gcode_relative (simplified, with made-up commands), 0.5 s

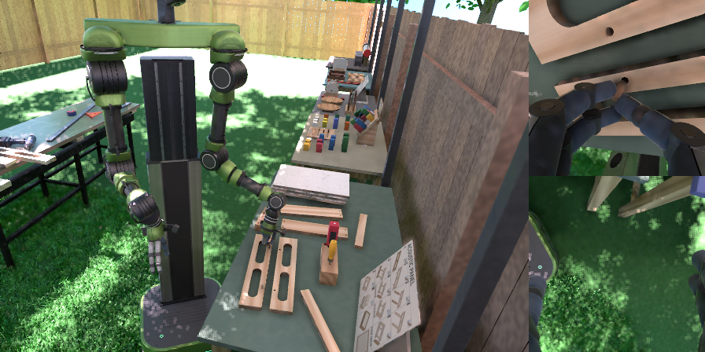R 425 -93 989, 33 9 -94, 92 -27 29, 126, tips 0 -75 146, 12 74 147, -12 74 147. L 226 388 836, -28 13 -95, 63 -72 -29, 0, tips 0 7 144, 12 -9 147, -12 -2 144. Base. Camera 1468 -78 1867, -84 29 -46, 30 95 6

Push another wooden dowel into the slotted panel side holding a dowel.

T2 G91 G1 X0.7 Y0.5 Z-7.9
